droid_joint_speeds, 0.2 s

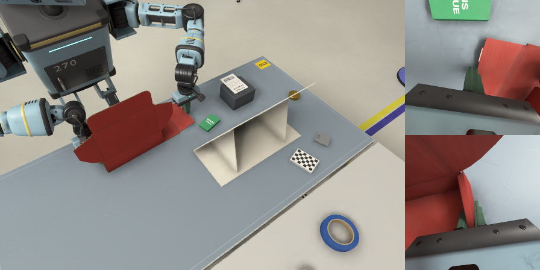R joints 115 32 -102 109 60 -74 83, 541 -113 25, 44 1 -90, 1 -100 0, 9. L joints 116 53 -101 100 90 -79 46, 511 299 14, 0 -2 -100, 0 -100 2, 0. Torso joints 424. Base. Camera 1196 -115 879, -49 36 -80, 59 81 0

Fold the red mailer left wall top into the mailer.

[0.00, 0.00, 0.00, 0.00, 0.00, 0.00, 0.00, 0.93, -0.02, 0.12, 0.15, -0.02, 0.26, 0.08, -0.17, 1.00, 0.000, 0.000, 0.000, 0.00]
